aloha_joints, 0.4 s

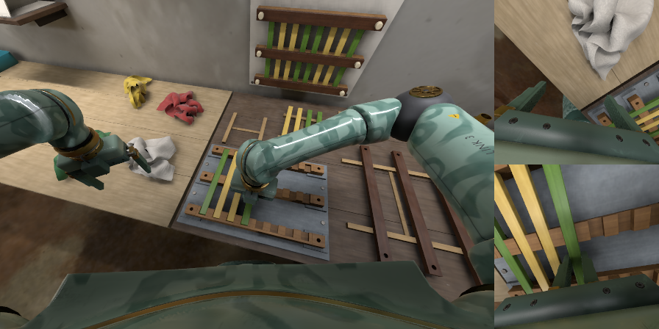R joints 89 18 -106 120 97 -90 147, 335 -19 44, 2 6 -100, -26 -96 -7, 19. L joints 66 74 -62 129 118 -113 113, 376 324 128, 0 0 -100, 39 -92 0, 110. Torso joints 297. Base. Camera 152 -2 519, 54 -2 -84, -3 -100 0
[1.158, 1.286, -1.083, 2.246, 2.062, -1.979, 1.971, 1.00, 1.560, 0.312, -1.848, 2.086, 1.691, -1.563, 2.564, 0.17, 0.297, 0.000, 0.000, 0.000]

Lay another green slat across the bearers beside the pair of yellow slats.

[1.160, 1.287, -1.082, 2.247, 2.065, -1.981, 1.972, 1.00, 1.568, 0.251, -1.862, 2.023, 1.770, -1.623, 2.579, 0.00, 0.296, 0.000, 0.000, 0.000]
